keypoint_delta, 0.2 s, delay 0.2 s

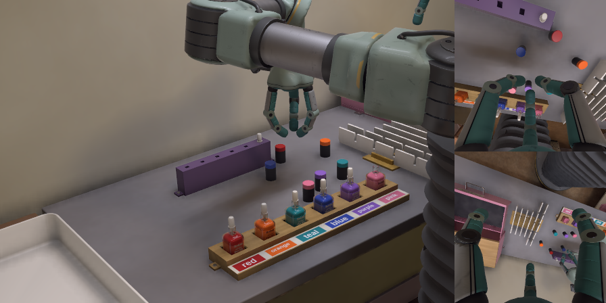R 415 317 1237, 0 100 0, -92 0 -40, 142, tips 0 -82 147, 71 41 147, -71 41 147. L 96 503 1219, 1 100 -1, 18 1 98, 20, tips 0 18 147, 16 -9 146, -16 -9 146. Base. Camera 616, -3 41 91, 100 6 0

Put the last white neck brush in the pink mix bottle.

R500500500 L444510574499501498500501507t500500500i500500500m500500500
